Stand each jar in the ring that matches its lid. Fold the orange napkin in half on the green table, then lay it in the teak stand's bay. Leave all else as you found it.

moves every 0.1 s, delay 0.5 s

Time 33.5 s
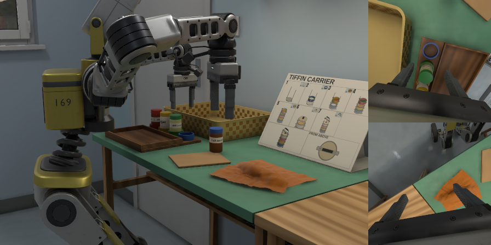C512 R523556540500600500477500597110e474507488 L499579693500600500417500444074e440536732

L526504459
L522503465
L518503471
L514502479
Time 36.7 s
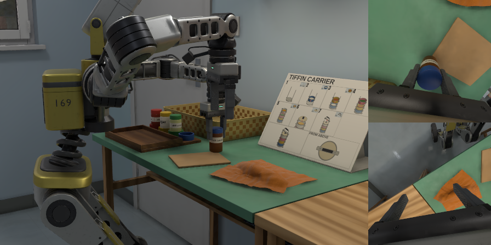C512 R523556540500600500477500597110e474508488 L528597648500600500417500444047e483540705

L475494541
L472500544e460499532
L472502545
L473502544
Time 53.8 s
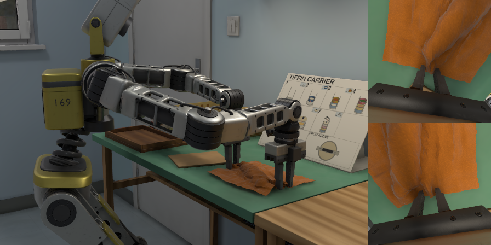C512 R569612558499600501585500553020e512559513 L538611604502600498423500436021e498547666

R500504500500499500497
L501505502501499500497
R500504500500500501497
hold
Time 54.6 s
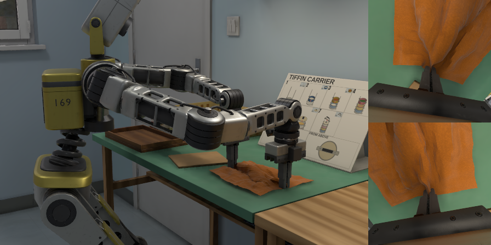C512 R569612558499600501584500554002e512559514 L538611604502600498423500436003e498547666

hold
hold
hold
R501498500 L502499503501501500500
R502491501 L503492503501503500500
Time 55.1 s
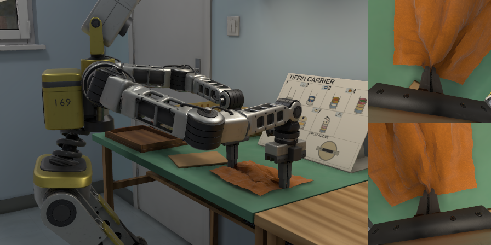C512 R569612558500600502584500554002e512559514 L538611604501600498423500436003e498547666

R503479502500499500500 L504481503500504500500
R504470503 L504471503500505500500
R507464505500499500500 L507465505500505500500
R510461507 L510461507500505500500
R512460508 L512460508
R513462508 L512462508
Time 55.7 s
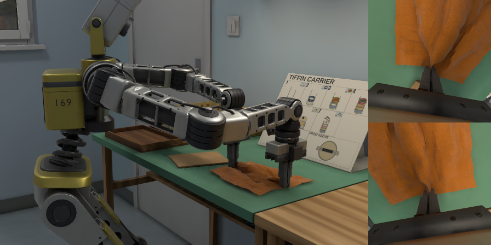C512 R569610558499600502584500554002e512559514 L538610605501600498422500438003e498546666

R511469507 L511469507
R509476506 L509476506
R506485504e504487508 L506484504
R502493501e501490501
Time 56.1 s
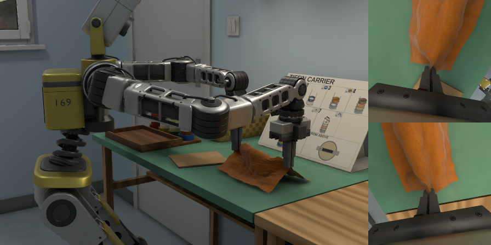C512 R572595560499600502583500555002e516552517 L541595607501600498417500444003e499539667

R498505498 L498505499
R495515496 L494514496
R489522493 L489521493
R484525489 L484525490
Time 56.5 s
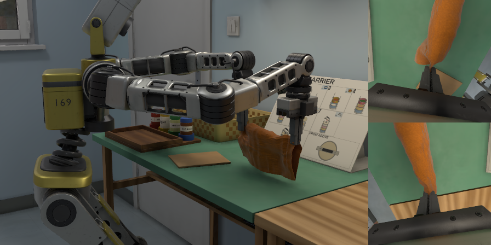C512 R577581563499600502583500555002e520545524 L546581610501600498417500445003e498532666

R478524485 L478524486
R474521483 L474522483
R473519482 L473520482
R473519482 L472519481
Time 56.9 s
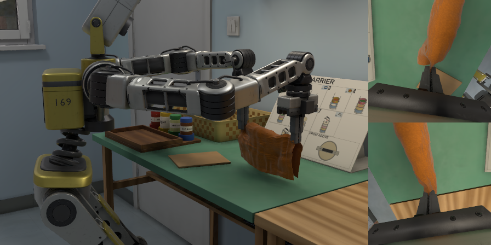C512 R577582563499600501583500555002e519544523 L545582610501600498417500445003e498532666

R473519482 L472519481
R473519482 L474518482
R476517484 L476516484
R479516486 L479515486
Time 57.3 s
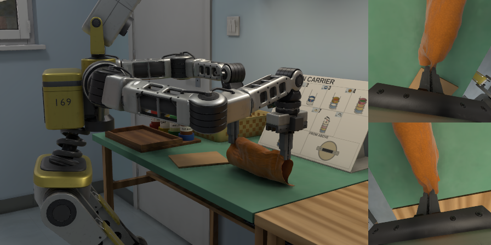C512 R567592557499600501583500555002e513550511 L536592604501600498417500444003e499537667

R482515488 L482515488
R484515489 L484515490
R487513491 L487513491
R490510493 L490510493
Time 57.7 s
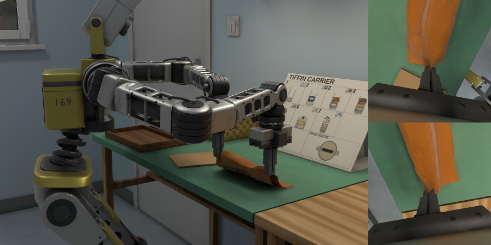C512 R555600549499600501584500555002e503552499 L524601596501600498417500444003e499541665

R495505496 L495505497
hold
L500500500
hold
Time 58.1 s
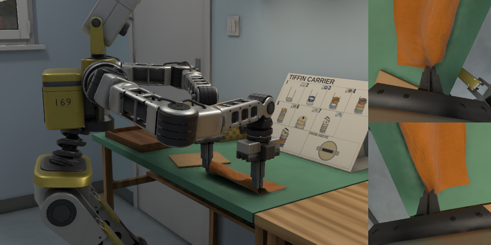C512 R547607543499600501583500555002e495552493 L516607590501600498417500444003e499544661

R500500500500500500540 L500500500500500500540
R500500500500500500540 L500500500500500500540
R500500500500500500540 L500500500500500500540
R500500500500500500513
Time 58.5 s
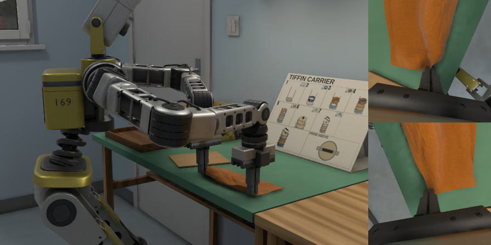C512 R544610541499600501583500555002e493552491 L513610589501600498417500444003e499546660

hold
R500495500 L500495500
R500489500 L500490500
R500484501 L500484500
R500481500 L500481500
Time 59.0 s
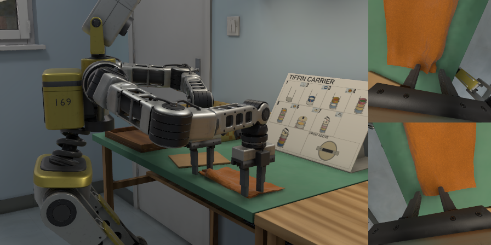C512 R544610541499600502583500555042e493552491 L513610589501600498417500444045e499546660

R500483500 L500483500
R500488500 L500487500
R500493500 L500493500
hold
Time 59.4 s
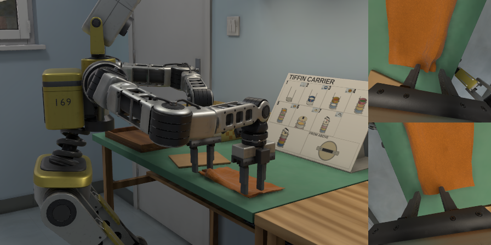C512 R544607541499600502584500555045e493551491 L513608589501600498417500444045e499545660

hold
hold
R499508499501500499495 L499508500501501499495
R497516497501501498500 L498515499502501498500
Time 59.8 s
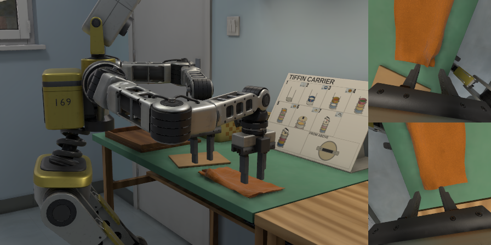C512 R544600541499600502584500555045e493550491 L513600589501600498417500444045e499541660

R496520496501501498500 L498519498502501497500
R497521498501501498500 L498521498
R499519499 L499520499
R500516499 L500516500
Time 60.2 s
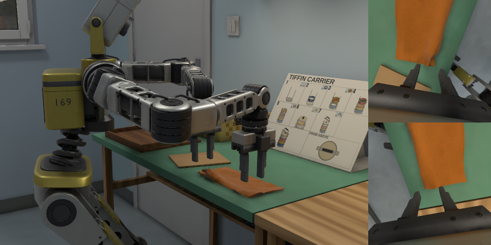C512 R544600541499600502583499555045e493550491 L513600589501600498417500445042e499541660

R500509500 L500509500
hold
R500502500
hold
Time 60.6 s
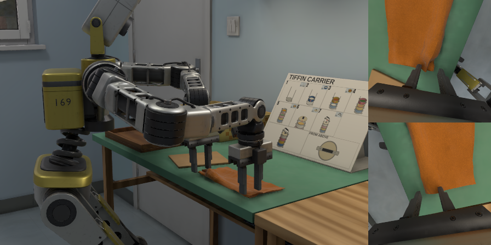C512 R543609540502600503584496554040e490551489 L512609588504600501416504446040e499544658

R500502500501500500493 L500504500500500499493
R501502501 L501504501
R503502502500500500493 L503504502501500499493
R504502503 L505504503
R504502502500499500493 L506504504501500499493
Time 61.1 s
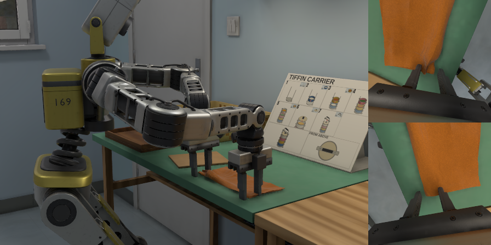C512 R543612540502600503584496554040e490551489 L512611588504600500416503446040e499546658

R504502502 L507504505
R504502502500500500493 L505504504500500500493
R504502503 L506504505
R505502503501500500495 L505504504501500500495
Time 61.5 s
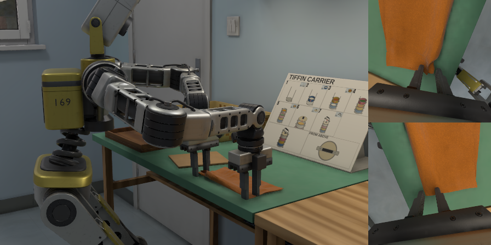C512 R543612540503600503584496554026e490552489 L512611588504600500416504446029e499546658

R505502503 L505504504
R505503502500500500497 L504504504500499500497
R505503503 L505504505500499500500
R504503502500500500497 L506504505501500500497
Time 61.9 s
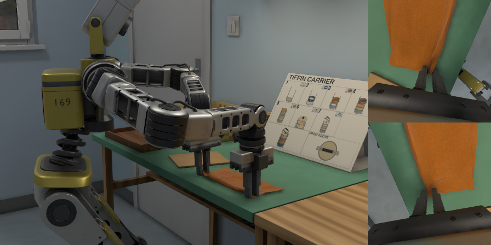C512 R544611541502600503584496554014e491552490 L514611589505600500416504446014e499545659

hold
R502503501
R502503501 L504504503501499500504
hold
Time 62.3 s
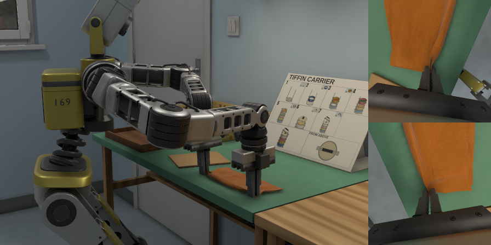C512 R545611542502600504584496554004e492553490 L515611589505600500416504446003e499545659

R502503501500500500504 L503504503
L503504503501500499500
hold
hold
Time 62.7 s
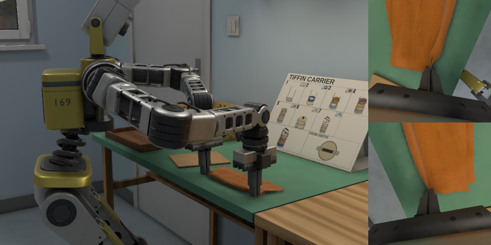C512 R546611542502600504584496554002e493553491 L515611590504600500416503446003e499545660

R503497501 L504498504
R504489502 L505491504
R504479502 L504479503500500501500
R504470503499500501500 L504470503
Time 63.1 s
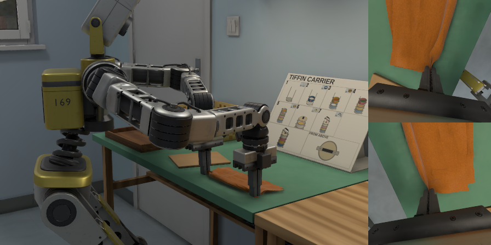C512 R546611543502600504584496554002e493553491 L515611590504600500416504446003e499545660

R506462504 L506463504499500501500
R507457504499500501500 L507458505
R507455504499500501500 L507455505499500502500
R507457505499500502500 L506456504
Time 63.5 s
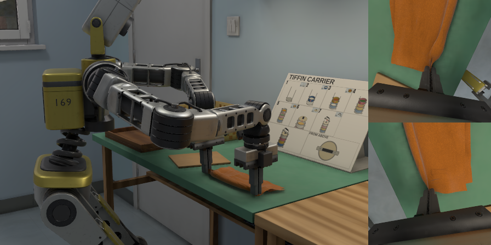C512 R547609543502600504584496554002e494553491 L517610591505600501416504446003e499544660

R506462504 L506461504
R505468503e510484508 L505468503500500501500
R504476502499500500500e506481504 L504477502
R502484501e504484502 L503484502
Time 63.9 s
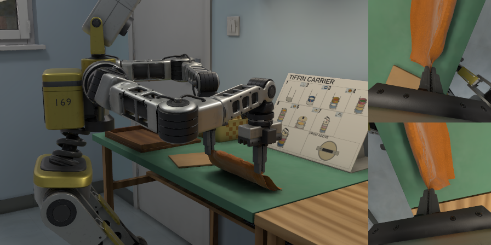C512 R550593545501600503584498554002e497550494 L519594592504600499416503446003e499536663

R501492501 L501492501
hold
hold
hold
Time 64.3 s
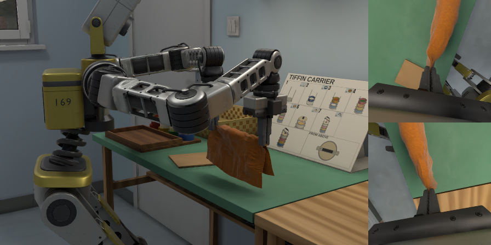C512 R552576546499600502584500554002e503544498 L522576594501600498416500446003e498528663

hold
hold
hold
hold
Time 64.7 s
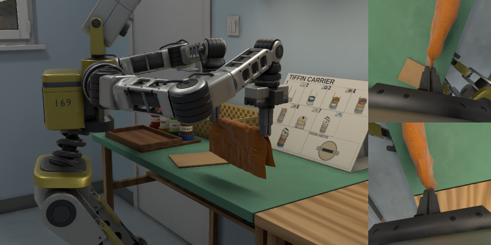C512 R553572547499600501584500554002e504540499 L522572595501600499416500446003e498526663

hold
hold
hold
hold
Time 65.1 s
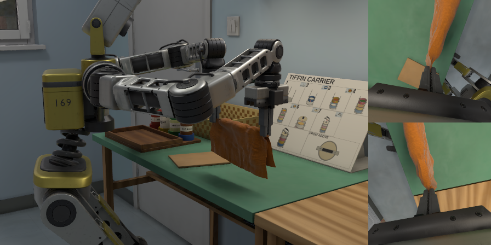C512 R553572547499600501584500554002e504540499 L522572594501600499416500446003e498526663

B500500501
B500500509
B500500523
R501500501 B500500538
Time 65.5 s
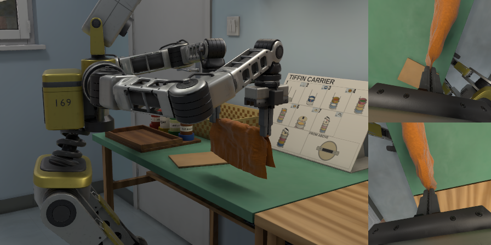C512 R553572547499600501584500554002e504540499 L522572594501600499416500446003e498526663

B500500550
R500500501 L500500501 B500500560
R500500501 L500500501500499500500 B500500567
B500500570
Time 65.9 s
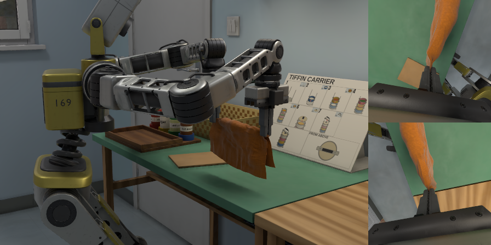C512 R553572548499600501583500555002e505540500 L522572595501600499416500445003e497526663

L500500501 B500500570
B500500566
B500500559
B500500549
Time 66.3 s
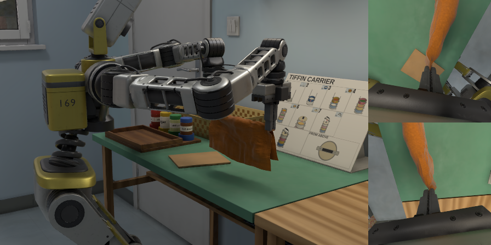C512 R560572567499600501575500567002e519540513 L522572610501600499425500434003e487526673

L500500499 B500500537
R500500499 B500500523
hold
R500500498 L500500499
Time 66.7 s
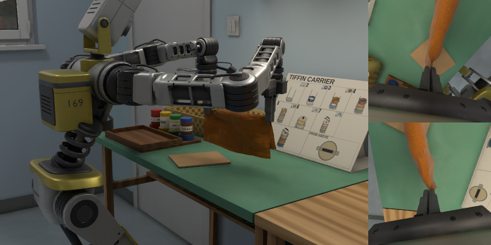C512 R564572597499600501559500581002e536540535 L519572631502600499442500419003e471526685

hold
hold
hold
hold
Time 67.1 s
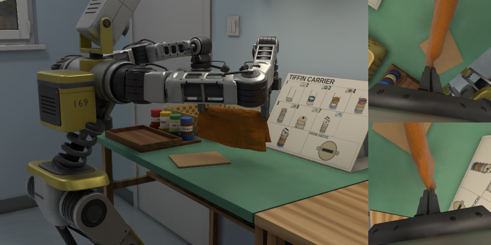C512 R564572614499600500549500587002e543540549 L514572642502600499452500412003e460526690

hold
R494500503500501500500 L496500505500501500500
R488500507500503500500e500493501 L491500511500503500500e497500507
R480500511500505500500 L486500518500505500500
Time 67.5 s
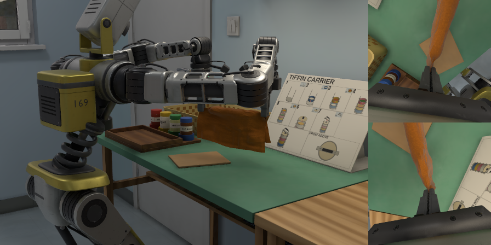C512 R564572613499600501549500587002e543540548 L514572641502600499452500412003e460526690

R474499515500506500500 L481500524500506500500
R466500520500507500500 L476500531499508501500
R460500523500509501500 L472500537499509501500
R457500525500510501500e503489518 L469500540500510500500
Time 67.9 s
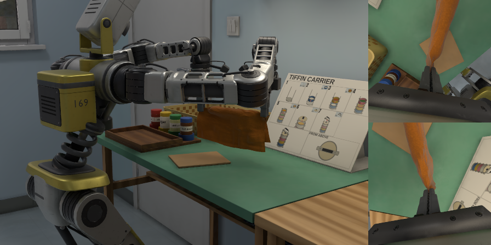C512 R563572614499600501549500587002e543540548 L514572642502600499451500413003e460526691

R457500526500510500500 L468500541500511500500
R458499528501510500500 L469500543500510501500
R459500530501510501500 L470500544500509501500
R461501533500508501500 L471501544500508501500
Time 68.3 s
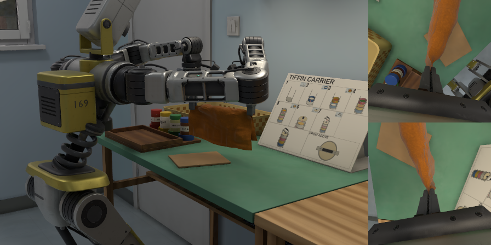C512 R551572620499600501557500582002e544539552 L506572652502600499443500418003e452527701

R463501535500507500500 L472500544501507501500e458502518
R466501537500507500500 L474501545501506500500
R468501538501506500500 L475501546500505500500
R470502541501504500500 L476501547500504501500
